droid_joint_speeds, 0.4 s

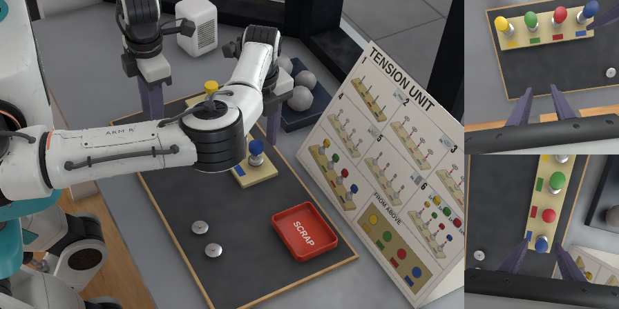R joints 95 15 -105 76 -82 78 137, 520 -56 83, 0 1 -100, 98 22 0, 62. L joints 98 26 -97 120 -86 83 -78, 336 58 124, 0 -1 -100, 14 -99 1, 42. Torso joints 286. Base. Camera 164 -927 1066, 22 64 -73, 95 -32 1

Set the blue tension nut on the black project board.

[0.05, -0.03, -0.09, -0.05, 0.10, -0.04, 1.12, 0.80, 0.00, 0.00, 0.00, 0.00, 0.00, 0.00, 0.00, 0.67, 0.001, 0.000, 0.000, 0.000]
